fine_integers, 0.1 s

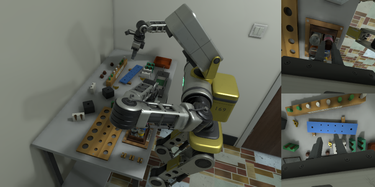R 438 -360 171, 21 0 -98, 0 -100 0, 32. L 259 95 86, 0 0 -100, -100 7 0, 17. Base. Camera 179 792 833, 13 -76 -64, -97 -22 6
43807,-36039,17123,-31229,20,-3286,3227,25907,9471,8593,21395,-22982,-53,1735,0,0,0

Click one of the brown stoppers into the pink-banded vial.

43812,-36042,17096,-31228,22,-3283,3227,25922,9470,8519,21419,-22981,-30,2735,0,0,-3
